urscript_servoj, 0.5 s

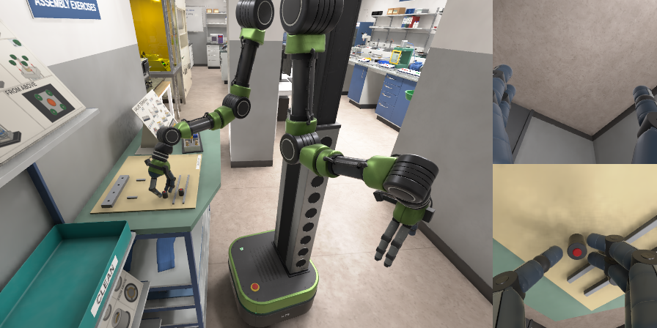R joints -24 9 78 16 -50 156, 531 8 43, -1 0 -100, -74 -67 0, 26, tips 0 -22 145, 12 21 146, -12 21 147. L joints 100 0 110 -44 -108 -94, -59 577 169, -4 6 -100, -95 -33 2, 126, tips 0 75 145, 12 -74 147, -12 -74 147. Torso joints 793. Base. Camera 447 871 649, -26 -82 -51, -96 29 2
servoj([-0.4220, 0.1618, 1.3588, 0.2707, -0.8681, 2.7208]) # right
rq_move(202) # right
set_thumb([0.000, -0.022, 0.145]) # right
set_index([0.012, 0.021, 0.146]) # right
set_middle([-0.012, 0.021, 0.147]) # right
servoj([1.7435, -0.0058, 1.9225, -0.7635, -1.8786, -1.6433]) # left
rq_move(0) # left
set_thumb([0.000, 0.075, 0.145]) # left
set_index([0.012, -0.074, 0.147]) # left
set_middle([-0.012, -0.074, 0.147]) # left
set_torso([0.793])
set_base([0.000, 0.000, 0.0000])

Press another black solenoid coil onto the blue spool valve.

servoj([-0.4227, 0.1629, 1.3476, 0.2728, -0.8570, 2.7176]) # right
rq_move(218) # right
set_thumb([0.000, -0.018, 0.145]) # right
set_index([0.012, 0.016, 0.146]) # right
set_middle([-0.012, 0.016, 0.147]) # right
